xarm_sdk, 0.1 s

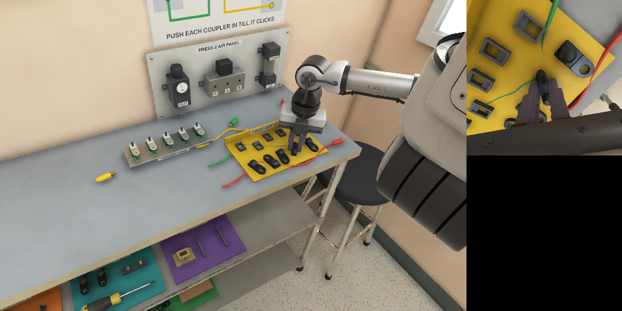R 651 -110 18, 0 0 -100, -51 -86 0, 15. Base. Camera 134 255 561, 68 -24 -69, -30 -95 3
arm.set_servo_cartesian([651.5, -109.7, 18.0, -179.9, 0.1, -30.5])
arm.set_gripper_position(112)
base.move(0.0, 0.0, 0.0)

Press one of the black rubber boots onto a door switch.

arm.set_servo_cartesian([651.5, -109.7, 27.1, -179.9, 0.1, -30.5])
arm.set_gripper_position(0)
base.move(-0.1, -0.2, 0.0)
